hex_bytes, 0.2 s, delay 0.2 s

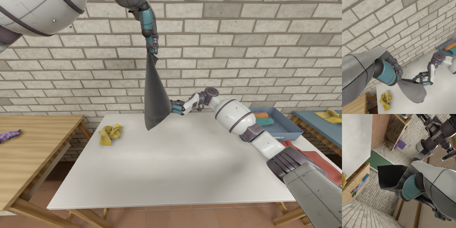R -23 359 546, -97 -5 23, -23 0 -97, 0, tips 22 47 152, 25 69 154, 9 56 81. L -69 90 497, 14 99 0, -8 1 -100, 0, tips 22 -57 149, 30 -68 153, 6 -67 153. Base. Head 0 38. Camera 1501, 0 62 79, 100 0 0

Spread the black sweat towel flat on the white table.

7697DF785824828771FFF8008008008008008008008008007CC83C82081E85382EFFF800800800800800800800800800800800800800800
